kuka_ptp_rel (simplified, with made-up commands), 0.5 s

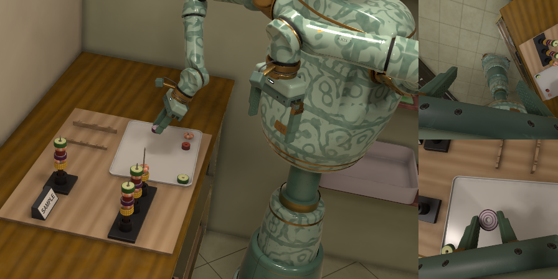R joints 37 80 -105 115 6 -55 -46, 244 -444 132, 45 -20 -87, -39 -92 1, 32. L joints 128 43 -112 104 151 -107 90, 410 210 560, 0 0 -100, 0 -100 0, 110. Torso joints 601. Base. Camera 1271 1033 1254, -54 -64 -54, -80 58 12

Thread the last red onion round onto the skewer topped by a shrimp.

R: PTP_REL {A1 9.89, A2 -7.32, A3 6.58, A4 8.72, A5 26.20, A6 -20.35, A7 -5.90}
R: GRIP(25.7)
L: PTP_REL {A1 -0.06, A2 0.00, A3 0.00, A4 0.00, A5 -0.07, A6 0.04, A7 -0.02}
